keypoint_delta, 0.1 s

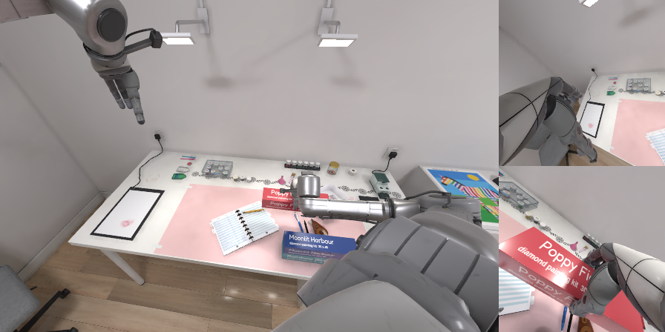R 206 672 553, 1 100 0, 14 -1 99, 69, tips 11 7 134, 25 92 136, 7 92 136, -11 93 131. L -298 207 472, 0 100 0, 60 0 -80, 104, tips 9 10 133, 25 -112 135, 6 -113 135, -11 -113 131. Camera 876, 0 65 76, 100 0 0

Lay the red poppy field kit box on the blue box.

R525493453502500512498501482t500529497i499486499m500491499r500495499 L500500499500500502500499502
